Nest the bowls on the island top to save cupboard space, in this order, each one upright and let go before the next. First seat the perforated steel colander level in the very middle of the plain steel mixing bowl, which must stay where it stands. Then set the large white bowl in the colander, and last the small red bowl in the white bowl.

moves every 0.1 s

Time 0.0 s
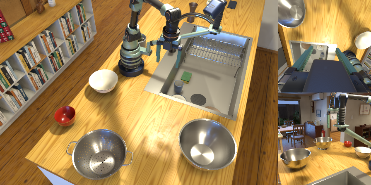C549 R531670448500600500409500541080

hold
R498502497500497500500
R495506491499493499494
R489512484497487499500
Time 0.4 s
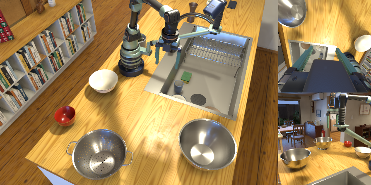C549 R529672445501600499406501535080

R484518477496481499489
R480521472495476499500
R476523470494474500495
R473523470494474501500
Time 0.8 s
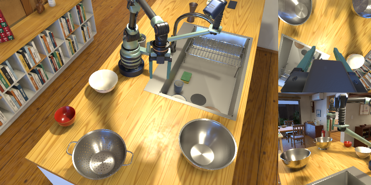C549 R520681434503600492400503501064

R472523470494473502496
R470523471493473502500
R468524472493473503495
R466524472493473504500
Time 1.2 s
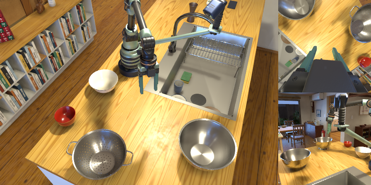C549 R508691422503599485407497463055

R465523473493473505495
R463523475493474506500
R461524476493474507496
R460525477493474508500
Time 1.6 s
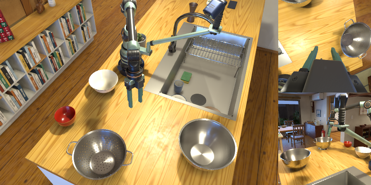C549 R492701412501597476429484432046

R458524478494474509495
R457525480494475510500
R456526481494475511496
R457526483495476511500
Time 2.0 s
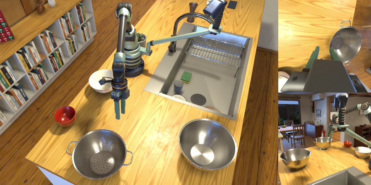C549 R475712404498595468461470413037

R459525485496479511500
R467522488497483509500
R477519492498489506500
R487512495498494503500
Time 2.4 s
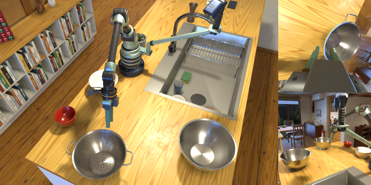C549 R463721399494593464484464408037

hold
hold
R499500501500500500500
hold
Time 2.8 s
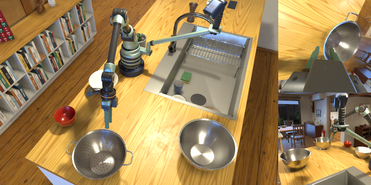C549 R462721399494593464485463408037

R497505498
R494513494500501500494
R493521491
R494526489500501500491
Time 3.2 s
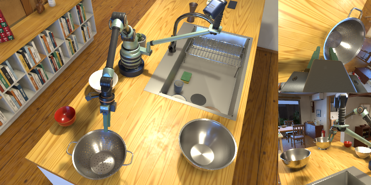C549 R460728397494593464484463408028

R495526489
R497522492
R499514495
hold
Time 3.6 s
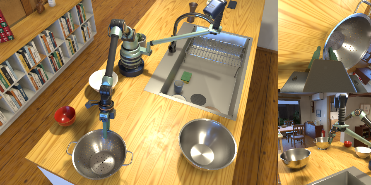C549 R459735394493593464484463408028

hold
R500500500500500500472
hold
hold
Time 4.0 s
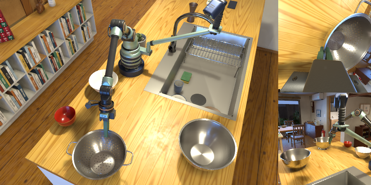C549 R459736394493593464484464408007

hold
hold
R500495500
R500490500
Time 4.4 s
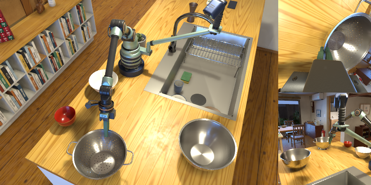C549 R459735394494594466484465408006

R500483498
R500478498
R500477499
R500482500
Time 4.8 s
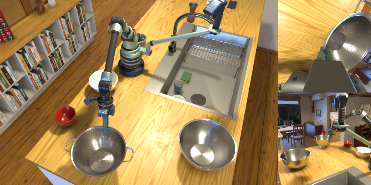C549 R459727394494594465484465408006

R500489499
hold
R500498499498500500500
hold
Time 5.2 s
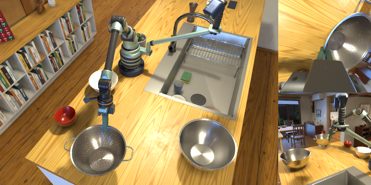C549 R459725394494593465484464408006

hold
R505496498498499500500
R514490496498497500500
R526482494499495500500
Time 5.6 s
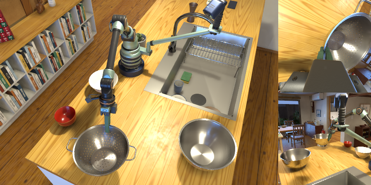C549 R463723393495593464486464408006

R535476491499493500500
R543473490499491500500
R548471491499491500500
R551472493499491500500
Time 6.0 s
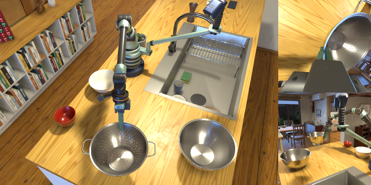C549 R481712389499594465498465406006

R552473495499490500500
R552475497499490500500
R553477498499490500500
R553479500499490500500
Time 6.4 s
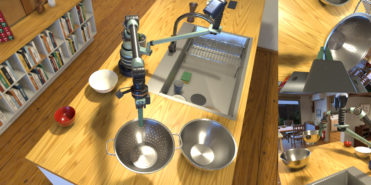C549 R503702388504594467512466407006

R555481502499490500500
R555484504499490500500
R556487507499490500500
R556491509499490500500
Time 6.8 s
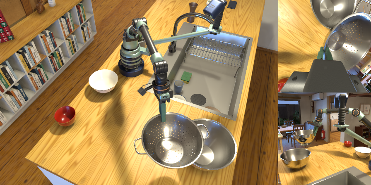C549 R526696390509595469526467409006

R556494511500490501500
R556497513500489501500
R556499515499489500500
R552506516499491500500
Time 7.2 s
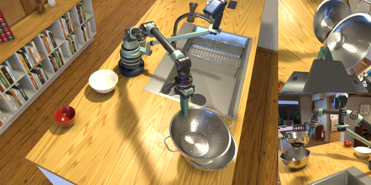C549 R550696396513595472541469414006

R545517516499492500500
R535530513499494500500
R522539508499496500500
R510537504
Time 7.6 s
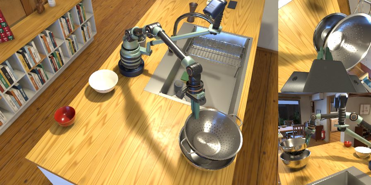C549 R562710400515595474548470417006

R504528502
R502514500
R501505500
R500499499498500500500
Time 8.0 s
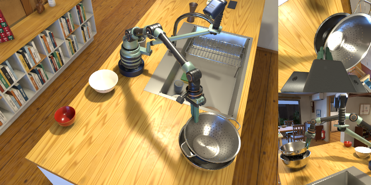C549 R563716401515595474547470417006

R500498499
hold
R500499499499500500500
R500500499
R501506500
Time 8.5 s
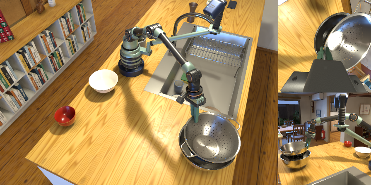C549 R563716401515595474548470418006

R502513501
R502521502499500499500
R502524502
R501522501
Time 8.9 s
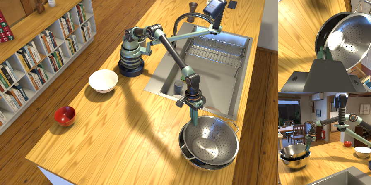C549 R563724401515595474548470418006

R500517500
R500511499
R500508500500500500510
R501504499500500500507
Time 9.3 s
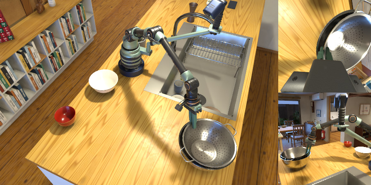C549 R563730401515595474548470417016

R500502500
hold
R499499501
R499492502
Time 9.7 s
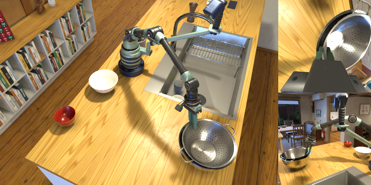C549 R563730401515595474548470418013

R498485504
R497479506
R497477505
R502482496
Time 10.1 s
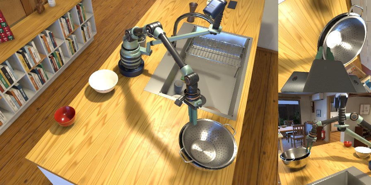C549 R562723403515595474548470418013

R506489489
R504501492
R501508499
R498511503
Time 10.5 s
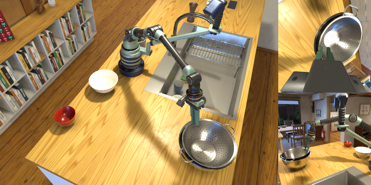C549 R564721401515595474548470417013

R498509504
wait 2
R500501500
hold
R499499500
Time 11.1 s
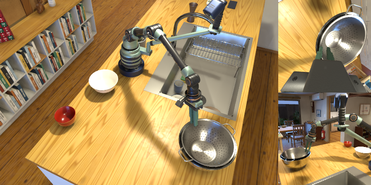C549 R563724402515595474548470418013

R494493501501501500500
R486487502501503501500
R471487499502505501500
R458492497504507502503
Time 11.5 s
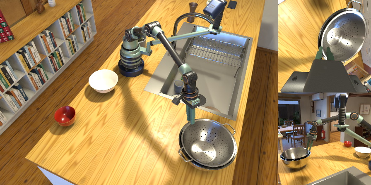C549 R557720402513596475545471415013

R450496496505509502500
R447498497505510502504
R445501498505510502500
R444502499506510502500
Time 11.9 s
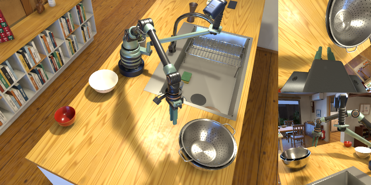C549 R535719401507598480533479408017

R443502502506510502500
R443503505506510502503
R444503507506511502500
R444503509507511501500
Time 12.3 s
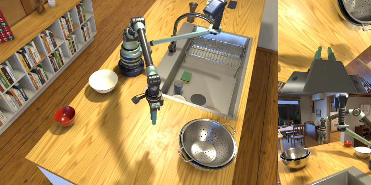C549 R512720404502599488519488403020

R444503512507511501500
R446503515506511501503
R447503517506511501500
R447502519507512500500
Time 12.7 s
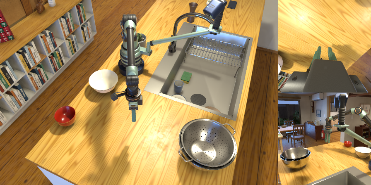C549 R489721410500600497503497400023

R449503522507512500500
R451503525507512500503
R452503527507512499500
R454503529507512499500
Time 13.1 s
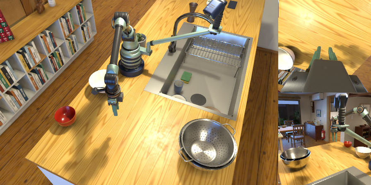C549 R468722421501600507485507401026

R456503532507512499500
R458503535508513498504
R460503537508513498500
R463503539507513498500
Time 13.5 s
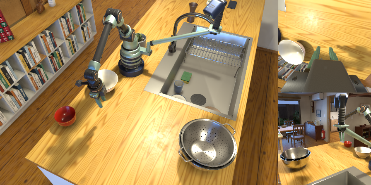C549 R450724436506598517468518407030

R466503540507513497500
R469504542507514497503
R472505544507514497500
R476506544507514496500
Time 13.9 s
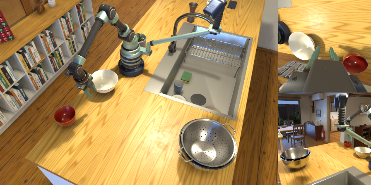C549 R435725454514596524451528417033

R481508544507513496500
R486509539506512496500
R492510528504508497500
R498510516503505498503
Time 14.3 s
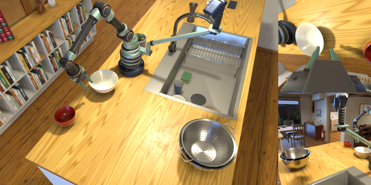C549 R428729471524593528440537429033

R501507507
hold
hold
hold
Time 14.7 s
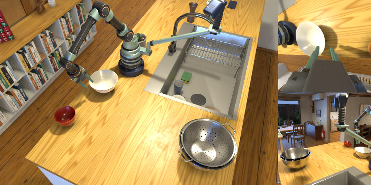C549 R429731473526592529439539431036

hold
hold
R503508502
R506517505500499500495
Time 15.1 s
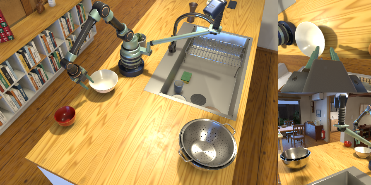C549 R429733473525592529439539431036

R509524508
R509527509500499500492
R507524508
R505518506
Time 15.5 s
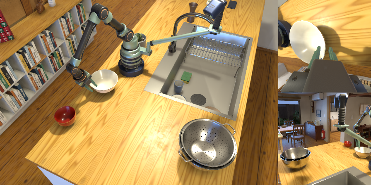C549 R433743477526592530440539430028

R502509503
R501503501
hold
R500500500500500500472
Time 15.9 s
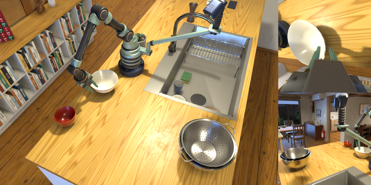C549 R433745477525592529440539430028

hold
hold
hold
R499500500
